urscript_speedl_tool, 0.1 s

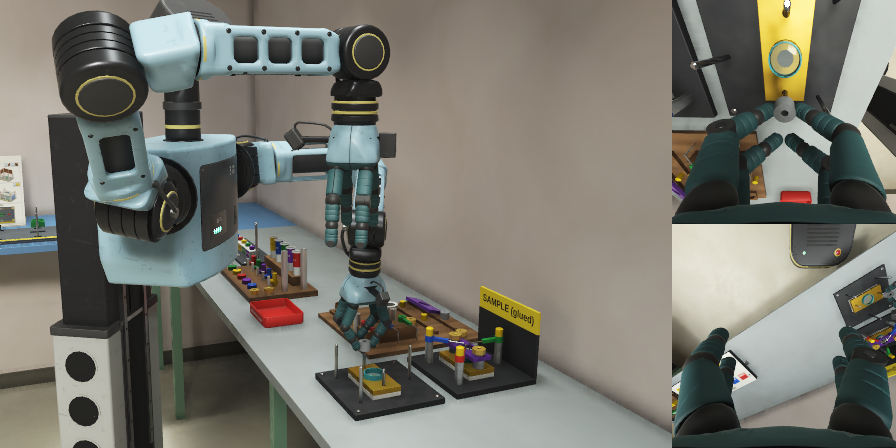R 24 185 892, 0 100 0, 16 0 99, 112, tips 19 -66 131, 19 66 131, -19 66 131, -19 -66 131. L 50 481 1266, -4 99 9, -92 0 -39, 17, tips 19 17 131, 19 -16 131, -19 -9 129, -19 9 129. Base. Camera 566, 0 20 98, 100 -1 0

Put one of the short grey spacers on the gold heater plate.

speedl(in_tool([0.000, 0.000, 0.000, 0.00, 0.00, 0.00]), a=5) # right
rq_move(0) # right
set_thumb([0.000, 0.000, 0.000]) # right
set_index([0.000, 0.000, 0.000]) # right
set_middle([0.000, 0.000, 0.000]) # right
set_ring([0.000, 0.000, 0.000]) # right
speedl(in_tool([0.001, 0.003, 0.049, 0.00, 0.00, 0.00]), a=5) # left
rq_move(250) # left
set_thumb([0.000, 0.000, 0.000]) # left
set_index([0.000, 0.000, 0.000]) # left
set_middle([0.000, 0.000, 0.000]) # left
set_ring([0.000, 0.000, 0.000]) # left
set_base([0.000, 0.000, 0.00])
